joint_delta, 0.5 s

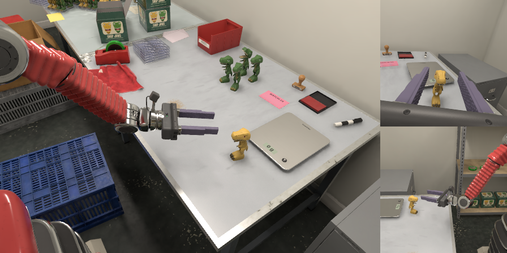R joints -12 40 109 -131 60 -24, 775 -21 188, 87 -48 -13, -48 -88 2, 64. Camera 359 -489 767, 41 59 -69, 83 -56 2

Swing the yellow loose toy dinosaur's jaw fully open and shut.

done
